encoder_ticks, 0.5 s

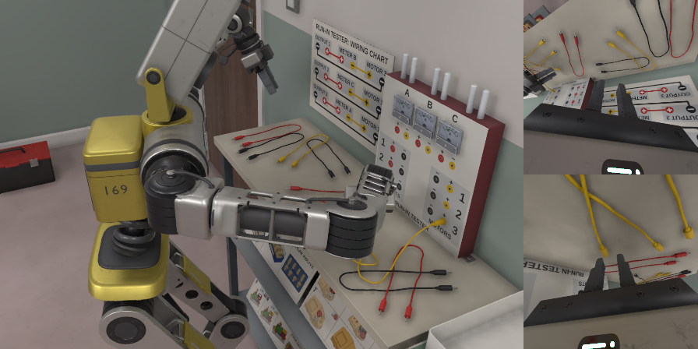R joints 89 24 -104 89 100 -42 -19, 488 37 41, 11 56 -82, -98 20 0, 23. L joints 145 105 -104 129 100 -101 10, 312 387 244, 44 -15 -88, 31 95 0, 23. Torso joints 343. Base. Camera 111 -972 798, 10 85 -52, 99 -13 -1
3056,2319,864,3060,3189,1574,1831,23,3700,3248,860,3510,3190,895,2161,23,343,0,0,2048

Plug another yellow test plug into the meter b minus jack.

3015,2296,866,3005,3186,1588,1798,23,3700,3248,860,3510,3190,896,2160,23,343,0,0,2048
